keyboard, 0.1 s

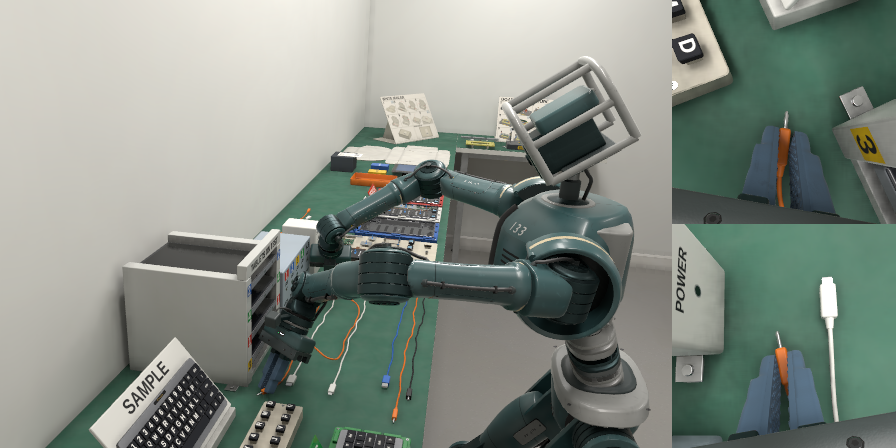R 11 708 1659, 2 86 51, 100 0 -4, 8. L -111 708 1098, -37 86 -34, -68 0 73, 10. Base. Camera 1544, 1 31 95, 100 -4 0

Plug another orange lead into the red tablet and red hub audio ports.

R> x8 L> x10
